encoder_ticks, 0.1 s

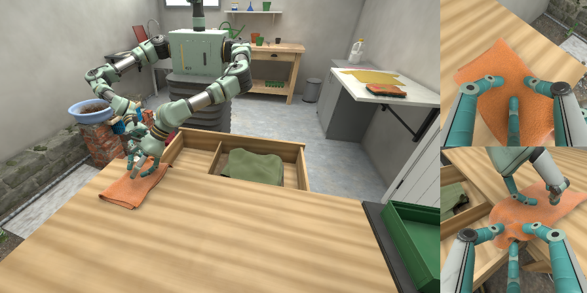R joints 66 42 -90 104 -149 29 -32, 585 -54 874, 55 65 -53, 49 -76 -42, 36, tips 0 -26 146, 22 13 146, -22 13 146. L joints 86 13 -105 65 -105 39 -59, 702 -26 886, 45 -45 -77, -34 -88 32, 40, tips 0 28 146, 24 -14 146, -24 -14 147. Torso joints 359. Base. Camera 1144 381 1358, -80 -19 -57, -24 97 1
2799,2523,1027,3228,357,2373,1681,36,0,-26,146,22,13,146,-22,13,146,3022,2199,850,2783,858,2495,1377,40,0,28,146,24,-14,146,-24,-14,147,359,0,0,2048

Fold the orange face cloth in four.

2805,2523,1025,3228,363,2374,1679,48,0,-32,146,28,16,146,-28,16,146,3020,2199,850,2783,858,2493,1378,44,0,28,146,25,-14,146,-30,-17,148,359,0,0,2048
